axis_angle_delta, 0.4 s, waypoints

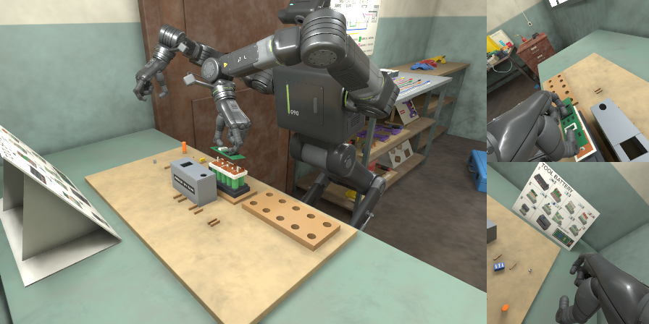R 485 -357 211, 0 0 -100, 100 -2 0, 28, tips 16 17 107, 16 77 108, 6 44 74, -10 40 66, -22 40 59. L 476 18 138, 20 -4 -98, -4 -100 4, 18, tips 17 -24 107, 18 -68 109, 6 -45 63, -10 -43 56, -22 -42 50. Base. Camera 952 608 468, -61 -67 -43, -74 68 -1

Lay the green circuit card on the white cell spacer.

right position: 0.0 0.0 0.0; gripper: 2.9; thumb: -0.1 0.0 0.0; index: 0.0 0.0 0.0; middle: 0.0 0.0 0.0; ring: 0.0 0.0 0.0; little: 0.0 0.0 0.0
left position: -0.3 -0.6 -2.4; rotation: 0.09 0.03 1.00 1.6; gripper: 0.3; thumb: 0.0 -0.7 -0.3; index: 0.1 0.9 -0.4; middle: 0.0 0.0 0.1; ring: 0.0 0.0 0.0; little: 0.1 0.1 0.0
base: 0.0 0.0 0.0
